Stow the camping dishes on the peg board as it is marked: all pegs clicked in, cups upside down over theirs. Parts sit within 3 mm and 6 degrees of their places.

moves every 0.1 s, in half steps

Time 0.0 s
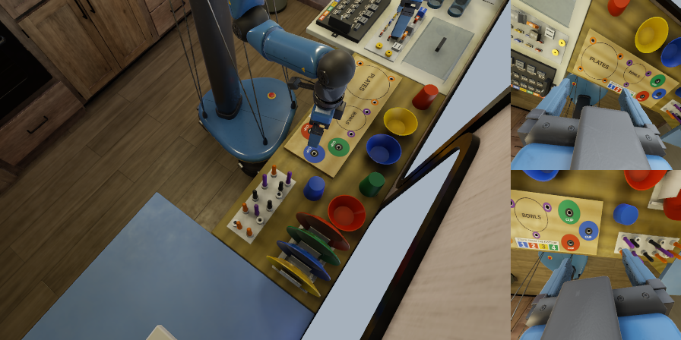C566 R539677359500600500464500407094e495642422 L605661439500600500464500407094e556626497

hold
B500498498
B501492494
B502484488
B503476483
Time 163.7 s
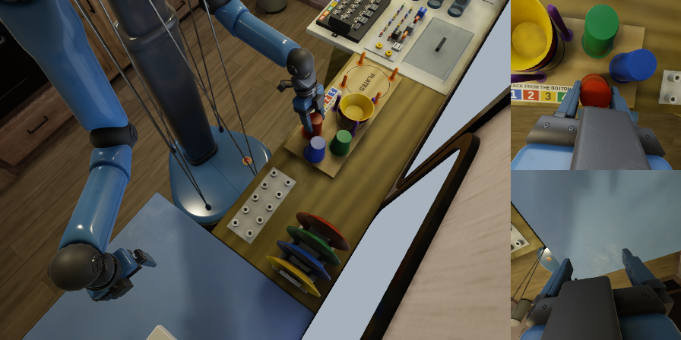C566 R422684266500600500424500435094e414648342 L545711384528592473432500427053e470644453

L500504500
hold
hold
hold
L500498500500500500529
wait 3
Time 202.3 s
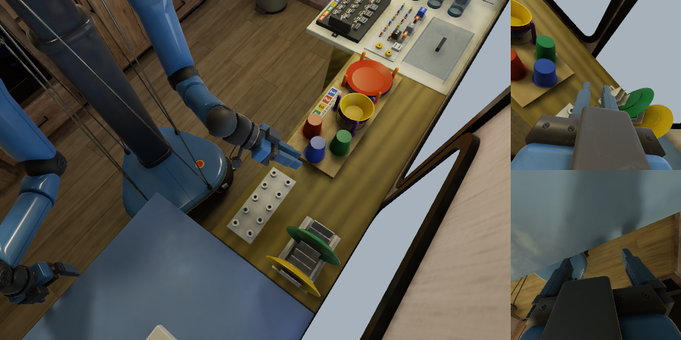C566 R356718265500600500422500438094e350682341 L523681334583551477492470405024e440683414

L454512405523510492500
L454512405523512492500
L454514405523512492500
L456516404523510492500
L456518404523510492500
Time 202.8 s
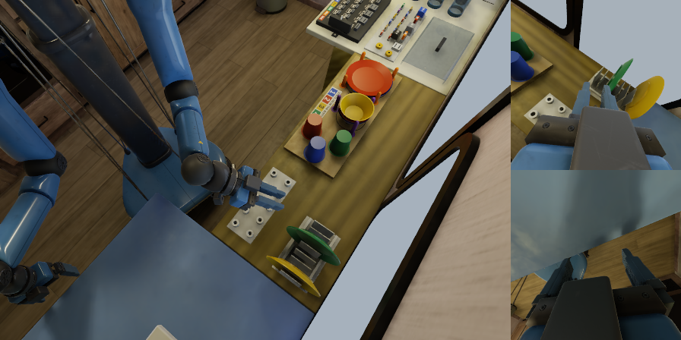C566 R356718265500600500422500438094e350682341 L511685307585549480481493402024e441678396

L454518405525510491500
L455518407525510493500
L455518408523510494500
L457518414521510492500
L466514433515508494500
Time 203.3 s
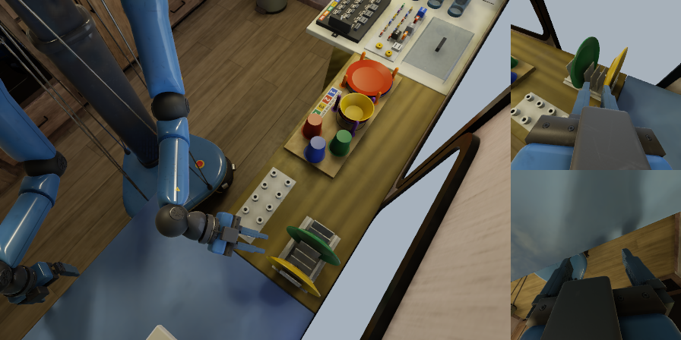C566 R356718264500600500422500438094e350682341 L499690282587546483473516405024e439666373

L478510454512506497500
L488504478
L497500495
hold
hold
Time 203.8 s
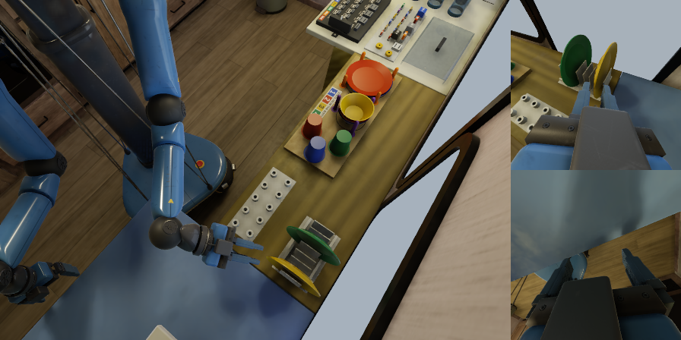C566 R356718265500600500422500438094e350682341 L497691278587546483472520406024e438661367

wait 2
L500500500
L502502499
L512508499500502500500
L522514498
L530518496
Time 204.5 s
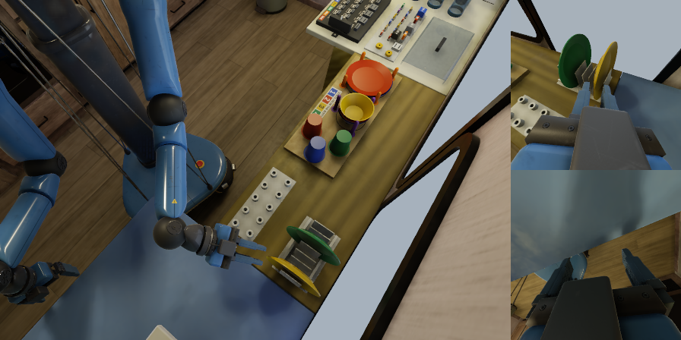C566 R356718265500600500422500438094e350682341 L498692278587546483471520406024e439661367

L533516493
L530514494
L522510496
hold
L502500499
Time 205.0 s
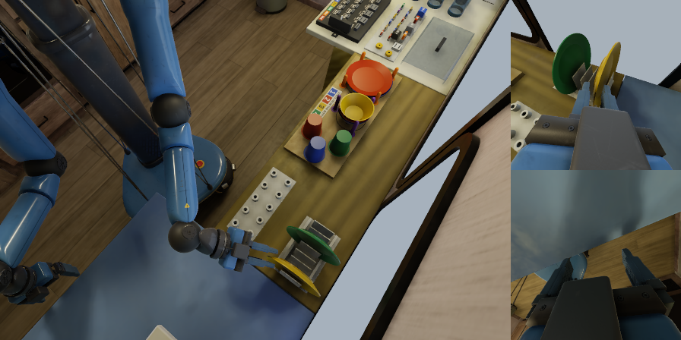C566 R356718264500600500422500438094e350682341 L506696276587546483471520406024e442658365

hold
hold
hold
L500498500502500499476
hold
hold
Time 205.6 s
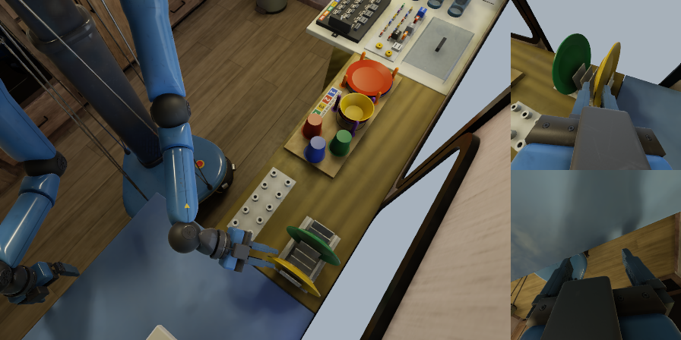C566 R356718264500600500422500438094e350682341 L506696276587546483471521407019e442658364

hold
hold
hold
hold
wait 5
L492490508
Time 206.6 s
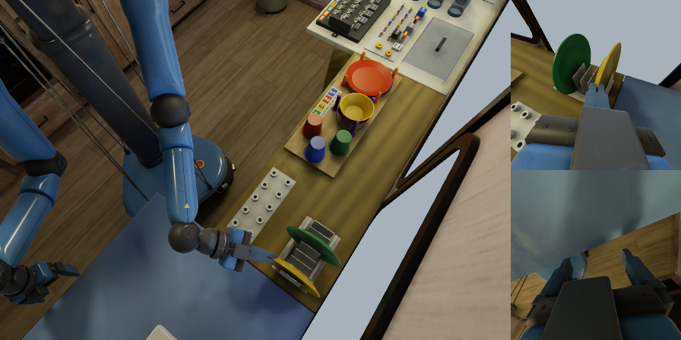C566 R356718264500600500422500438094e350682341 L506696276587546483471521407002e442658364

L480476518
L466458528
L453448535
L449440541
L445434543
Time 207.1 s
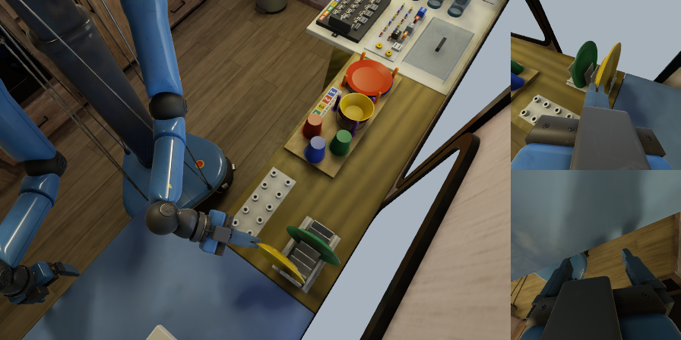C566 R356718265500600500422500438094e350682341 L494683285587546483470521407002e437666373

L443434544
L443434544
L445434543
L449436549498498501500
L469446562492496502500
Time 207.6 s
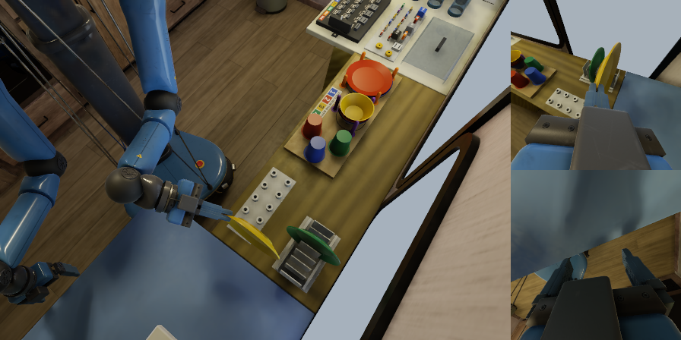C566 R356718264500600500422500438094e350682341 L479665298587547482470519406002e431671380

L493458576486494504500
L526480584481492505500
L554502585477490506500
L564512584475488507500
L564512584473488507500
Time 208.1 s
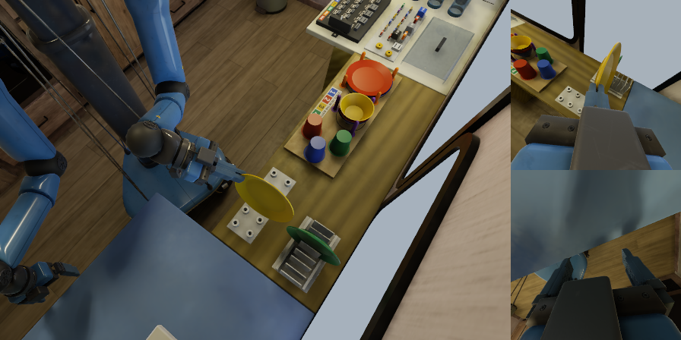C566 R356718265500600500422500438094e350682341 L490664321585549479478498403002e434679397

L564512584473490507500
L564512584475490507500
L564512584475490507500
L564512584475490507500
L563514583475490507500
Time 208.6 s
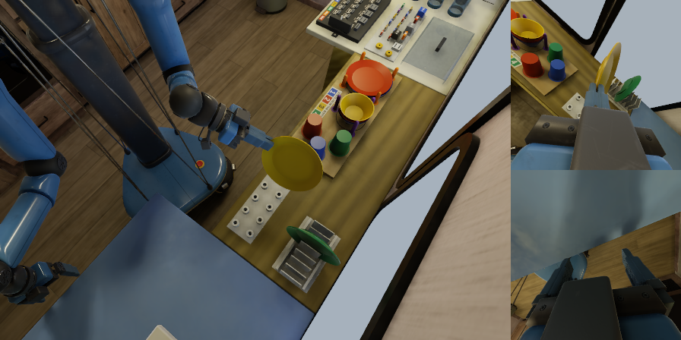C566 R356718265500600500422500438094e350682341 L508667345583550475488472405002e436684419

L563514583475490507500
L561516583475490507500
L561518583475490507500
L561518583475490507500
L563520583475490507500
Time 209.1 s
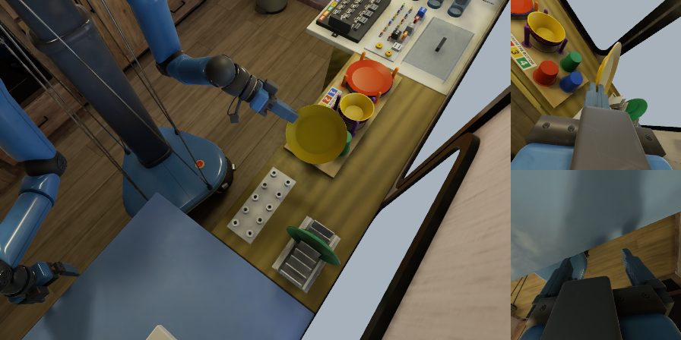C566 R356718265500600500422500438094e350682341 L525673368582549470499449414002e428684432

L563522581475490509500
L561524581477490508500
L561526581477490506500
L563526583475490507500
L563528583475490509500
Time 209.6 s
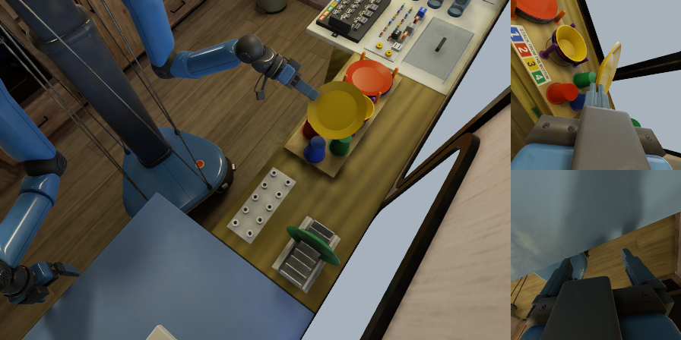C566 R356718265500600500422500438094e350682341 L543680390581548465511430429002e424684430

L561528581477490508500
L560530579477490506500
L560532579475490507500
L561532581475490509500
L561532581477490508500
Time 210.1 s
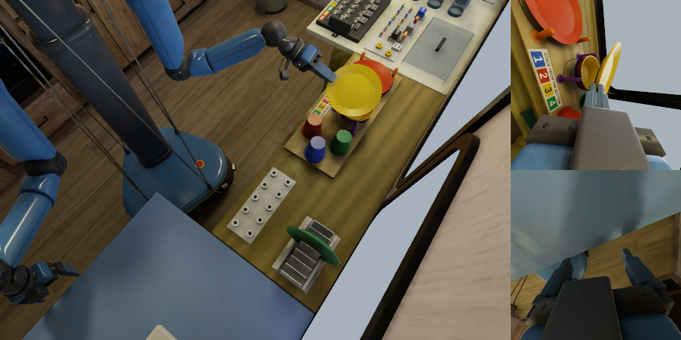C566 R356718265500600500422500438094e350682341 L560689413580545461522417449002e435684428

L560532579477490506500
L560532579475490507500
L560532579475492509500
L560532579477492508500
L557534576477490508500
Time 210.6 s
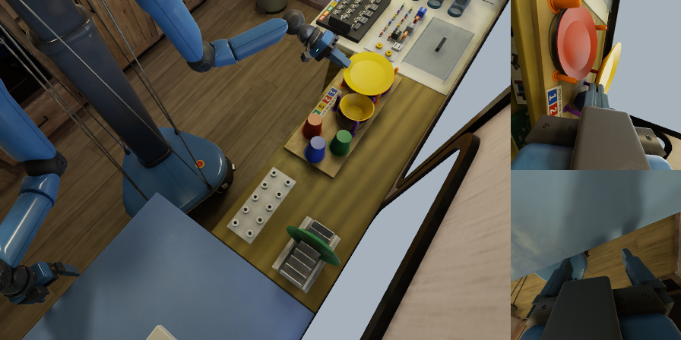C566 R356718265500600500422500438094e350682341 L577698435580542458532410471002e453682434

L551538567479490506500
L535538547486494504500
L517536525494498502500
L506522509498498501500
hold
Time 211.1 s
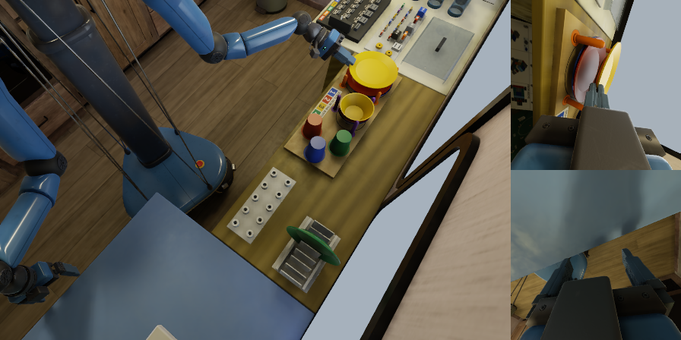C566 R356718265500600500422500438094e350682341 L584707444581540457535408481002e462678440

hold
hold
hold
L500498500501500504500
L500500500504500509500
L500512500504500509500
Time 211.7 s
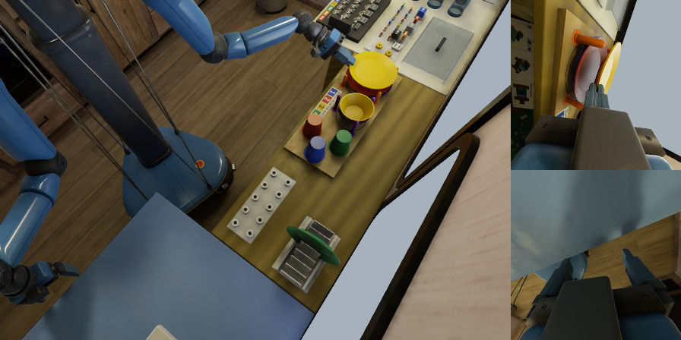C566 R356718265500600500422500438094e350682341 L584707444579544458539410479002e463678440

L500526500504500507500
L500528500
L500520500
L498510501500500500500
hold
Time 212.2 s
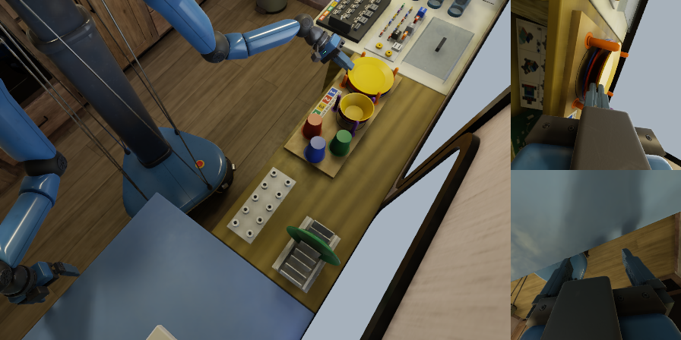C566 R356718265500600500422500438094e350682341 L584713444578548459542412478002e464678440

hold
hold
L500500500500500500510
L500500500500500500506
hold
hold
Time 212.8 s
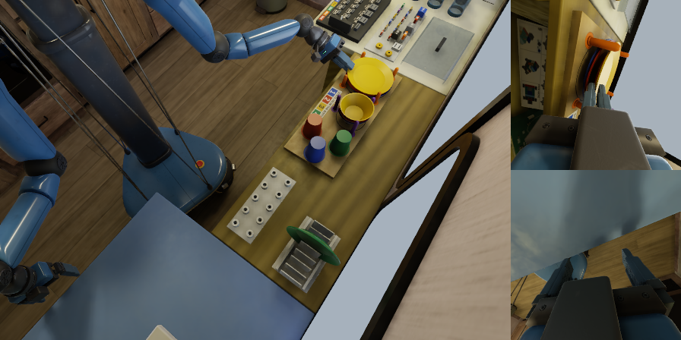C566 R356718265500600500422500438094e350682341 L584713444578548459542412478007e464678440

hold
hold
L495496503
L484488508
L476484512
L473482513
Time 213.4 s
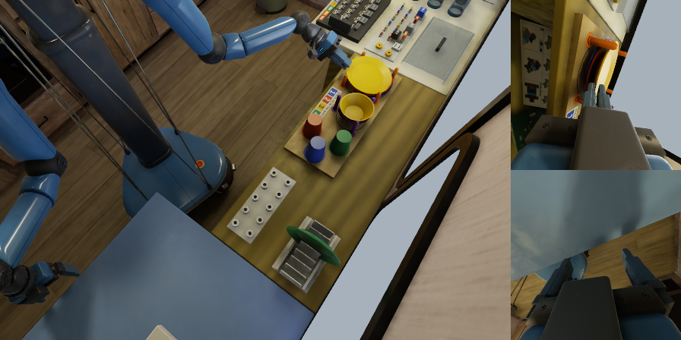C566 R356718265500600500422500438094e350682341 L581711445578548459542412478007e461679440

L478486512
hold
L498500501
hold
hold
hold
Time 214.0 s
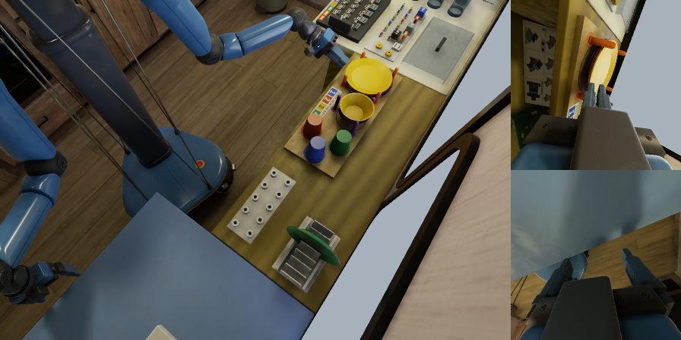C566 R356718265500600500422500438094e350682341 L578709447578548459542412478007e459679439

L504482499501500502493
L511468495501500504500
L532478481507500513500
L556496469512500522500
L569510463513500527500
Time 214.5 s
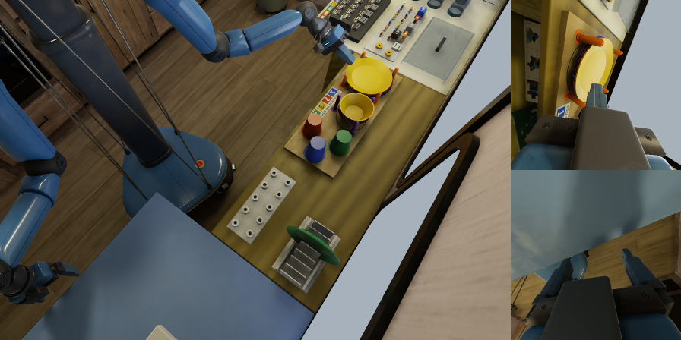C566 R355718265500600500422500438094e350682341 L585705443573557461550418473000e467677440

L571518463516500529500
L562524467515500525500
L547526473511500520500
L523526486505500511500
L507524496
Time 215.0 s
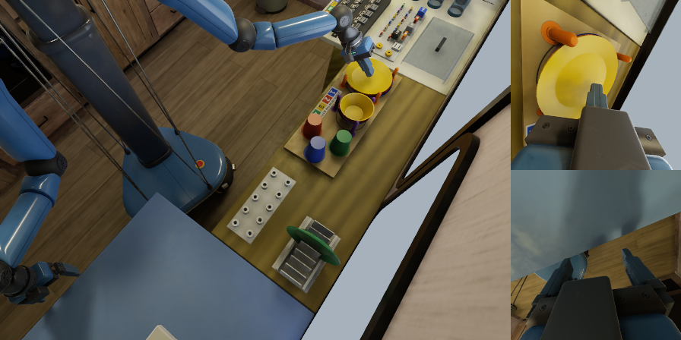C566 R356718264500600500422500438094e350682341 L600711435560574468565432465000e486666438

L498522501
L498518501
hold
L500504500
L502504499
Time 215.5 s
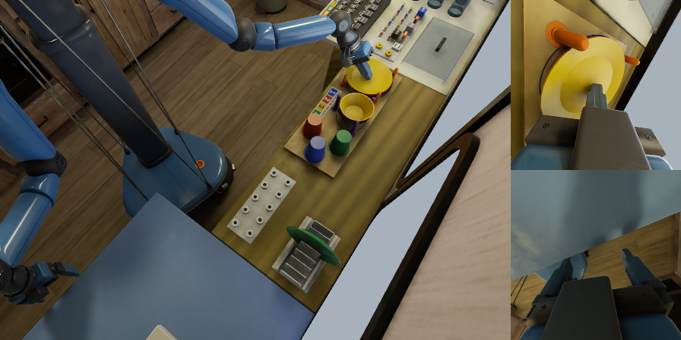C566 R356718264500600500422500438094e350682341 L600715435560574468565433465000e487665438

L504504499
L506504498
L506504498
L506504498
L504504499
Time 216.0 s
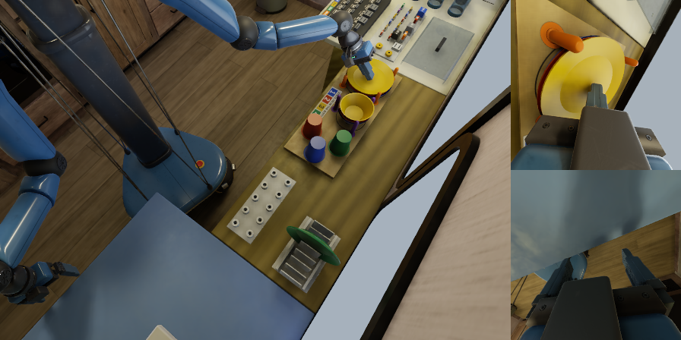C566 R356718265500600500422500438094e350682341 L601715435560574468565433465000e488664439

hold
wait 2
L502492499
L500478500
L493462506499500496500
L476456512496500491500
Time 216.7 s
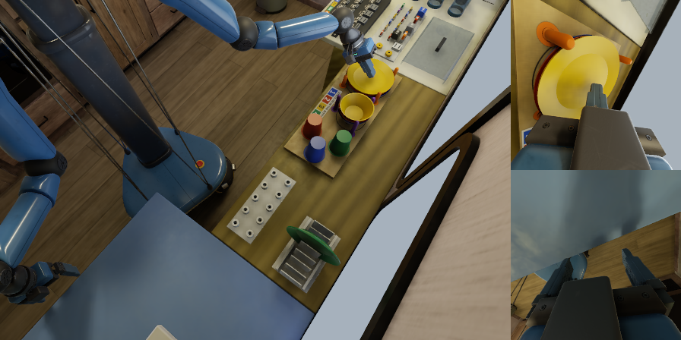C566 R356718265500600500422500438094e350682341 L601711435560573468565432466000e487665439

L448462528489500482500
L422474541484500471500
L413484546483500467500
L418492542484500469500
L446514529489500480500
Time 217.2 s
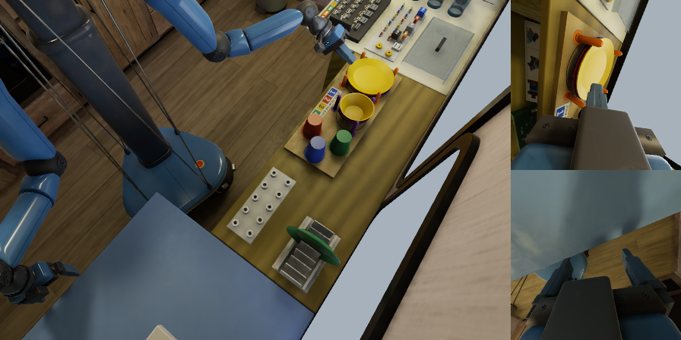C566 R356718265500600500422500438094e350682341 L581704445575552460546415476000e463678440

L474534513496500491500
L495526503499500496500
L500510500
hold
L498500501
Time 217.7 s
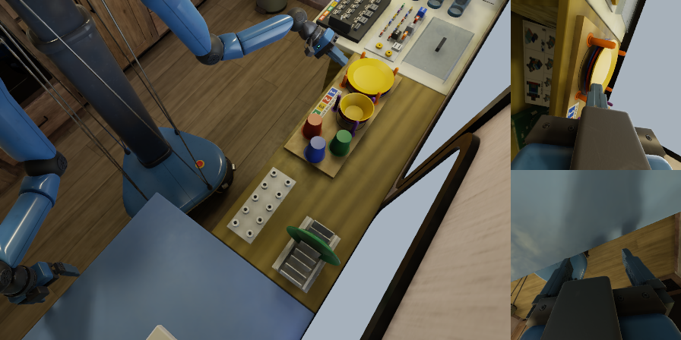C566 R356718265500600500422500438094e350682341 L578709447578548459542412478000e459679439

hold
hold
hold
L496480493502502499524
L491460482505504497500
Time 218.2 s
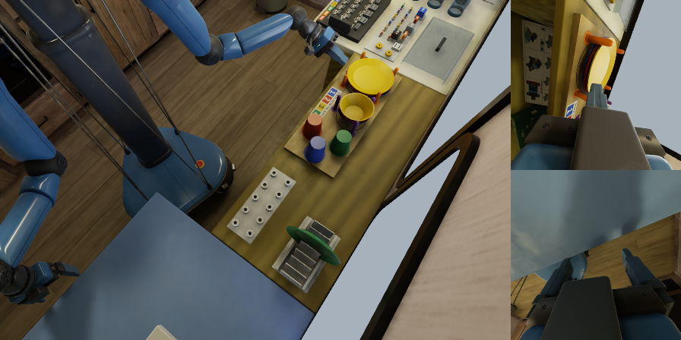C566 R356718265500600500422500438094e350682341 L578707446578548459542412477000e459680439

L479458454513506494500
L468464428519508493500
L460468413523510492500
L459468409525510491500
L460468411526510489500
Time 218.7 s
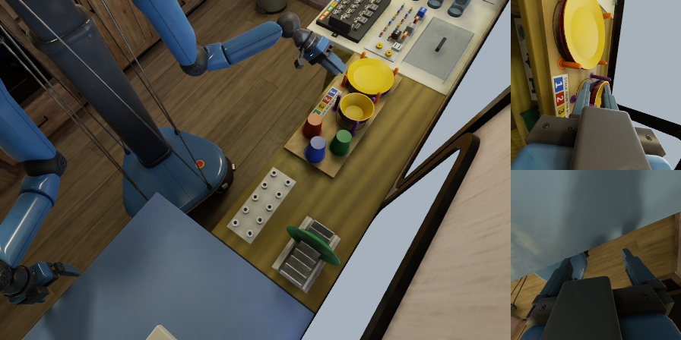C566 R356718264500600500422500438094e350682341 L569697427578550462534416458024e447683431

L460468411526512489500
L460468411525512491500
L461470409525510491500
L461472407525510491500
L459476407525512491500
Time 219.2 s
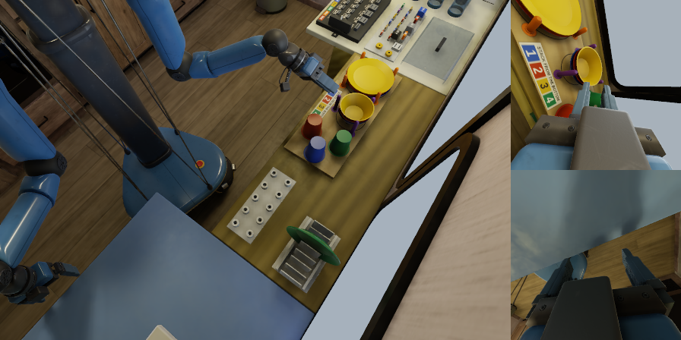C566 R356718265500600500422500438094e350682341 L558689402579552467522427435024e436684428

L459480409524512489500
L459482407526512489500
L459486407527512491500
L456490406527512491500
L458492406527512491500
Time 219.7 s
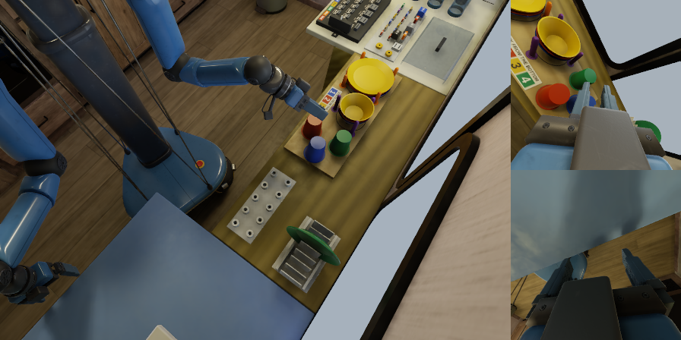C566 R356718265500600500422500438094e350682341 L546685376580552472507444417024e434684427

L458494406527512491500
L459498407527512491500
L458502406525512491500
L458504406525512491500
L458504406527512491500
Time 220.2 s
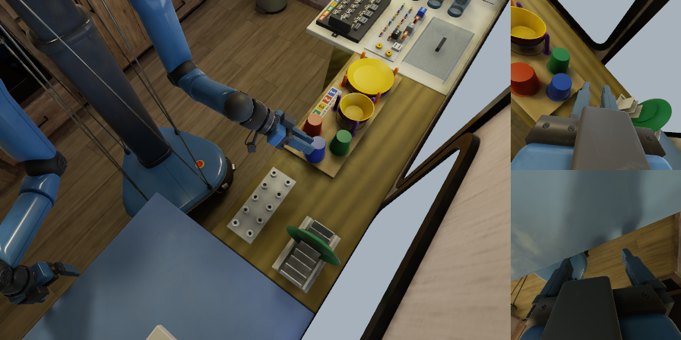C566 R356718265500600500422500438094e350682341 L533684347583551477492470405024e439684420

L458506406527512491500
L458510406527512491500
L459512407527512491500
L457512408527510491500
L456512406525510491500
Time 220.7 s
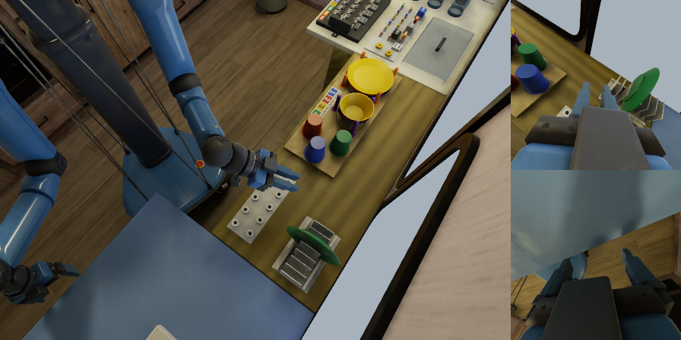C566 R356718265500600500422500438094e350682341 L523687323585549481482494402024e442681405

L458514406525512491500
L462516411525512491500
L463514417523510492500
L470510433519508493500
L478506454514506496500
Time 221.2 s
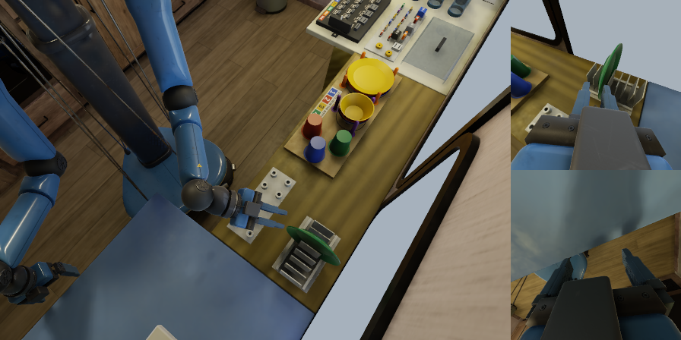C566 R356718264500600500422500438094e350682341 L513691300587546484473518405024e442674386

L488504478506504498500
hold
hold
hold
hold
hold
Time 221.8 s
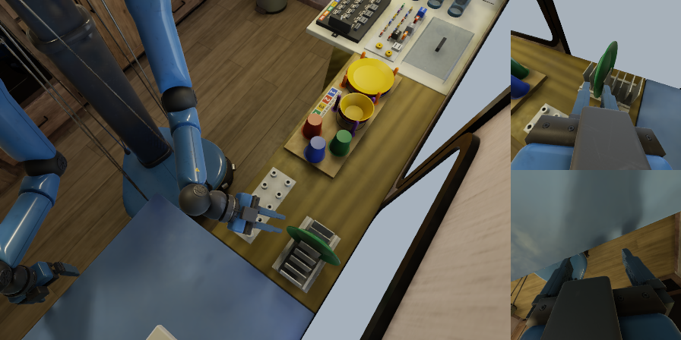C566 R356718265500600500422500438094e350682341 L511691297588545484472520406024e442672384

L512504499
L524510498501500502500
L530514496
L531516494
L528512495
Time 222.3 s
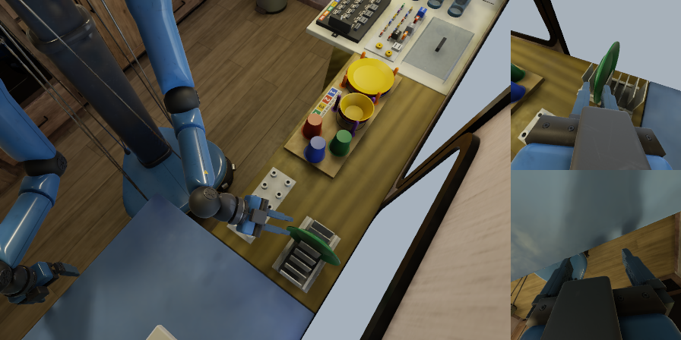C566 R356718265500600500422500438094e350682341 L518694296587546484472520406024e445671382

L520510497
hold
L502500499
hold
hold
L500498500500500500476
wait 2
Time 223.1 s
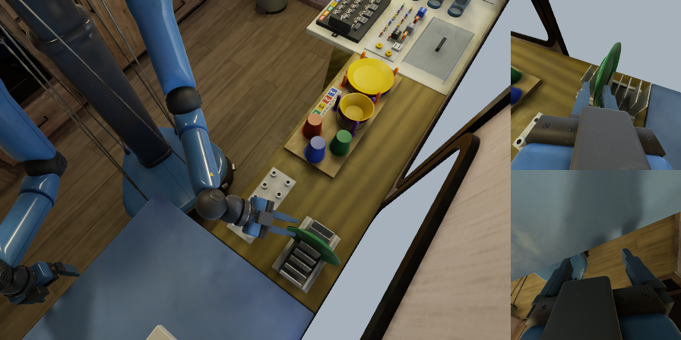C566 R356718264500600500422500438094e350682341 L520696295587546484472520406024e446670382

hold
hold
hold
hold
hold
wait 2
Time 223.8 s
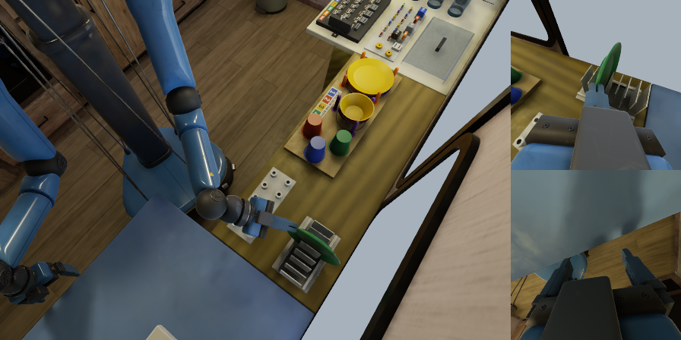C566 R356718264500600500422500438094e350682341 L520696295587546484472520406002e446670382

L490488509
L478476518
L466460528
L457448534
L450442538
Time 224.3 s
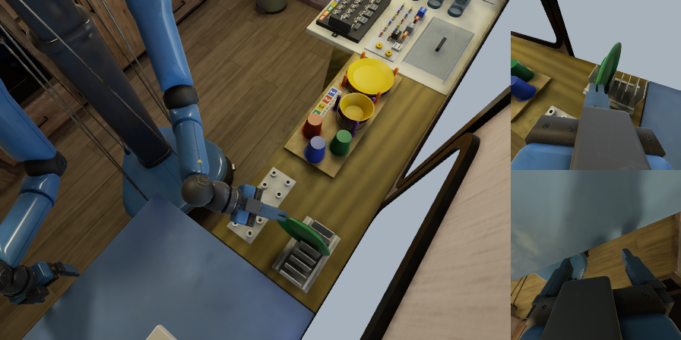C566 R356718265500600500422500438094e350682341 L512686302587547483471520406002e443674387

L447438543
L449436549498498499500
L457440555494498502500
L492460570486494504500
L526480584477490506500
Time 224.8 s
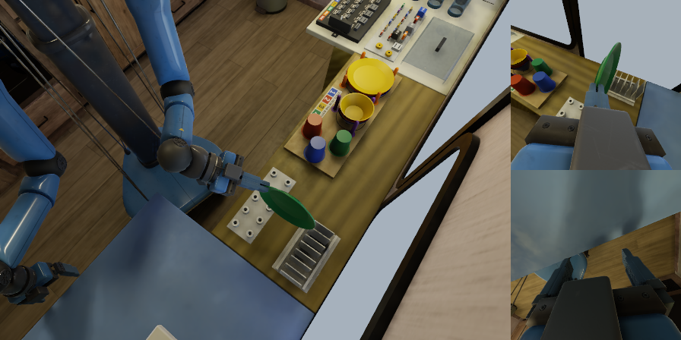C566 R355718264500600500422500438094e350682341 L503672318586547482474512404002e438679397

L549494591473490507500
L555500591472490510500
L557502588471488508500
L556500587471488508500
L557500588471488508500
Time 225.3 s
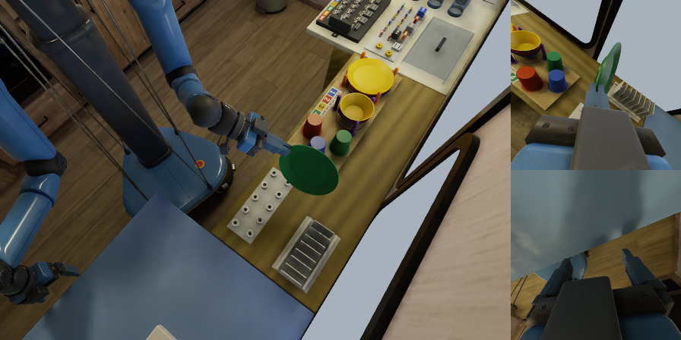C566 R356718265500600500422500438094e350682341 L519672343584549477483483403002e438683416

L555502589471488508500
L554504587471490508500
L556504587472490510500
L557506588472488510500
L556510587471488508500
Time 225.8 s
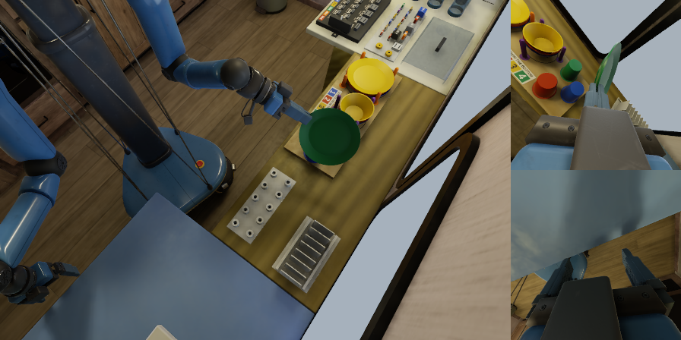C566 R356718265500600500422500438094e350682341 L533674365582550472495458409002e433684427

L554512587473488507500
L554512587473490507500
L556514587472490510500
L556516587472488510500
L556518585471488508500
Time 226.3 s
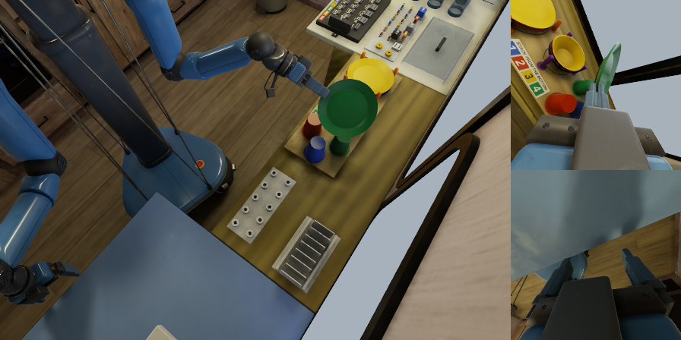C566 R356718265500600500422500438094e350682341 L550678391581548466509433426002e432684428

L554520585473488507500
L554520587473490509500
L554522585472490510500
L556524585472488510500
L556526585473488509500
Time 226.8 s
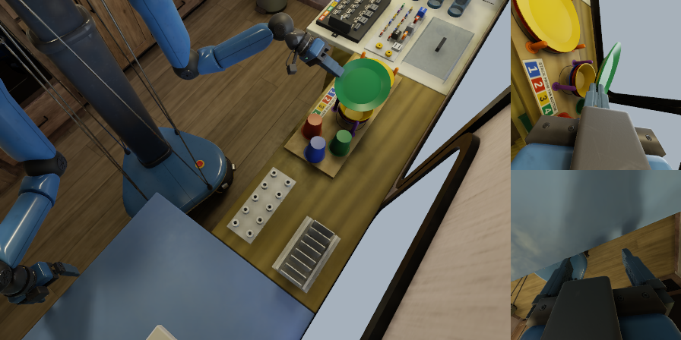C566 R356718265500600500422500438094e350682341 L565685415580545461522417449002e442684429

L554526585473490509500
L553526583473490507500
L553528583473490507500
L550536580473490509500
L543552569477490508500
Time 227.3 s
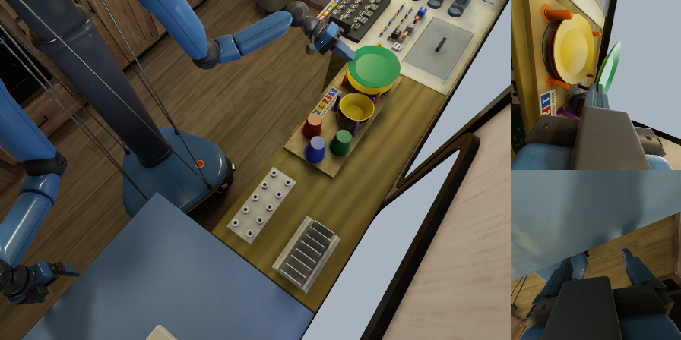C566 R356718265500600500422500438094e350682341 L580694438580541457533409474002e457681436

L533562553483492505500
L519558532490496503500
L507546513
L501526502500498500500
hold
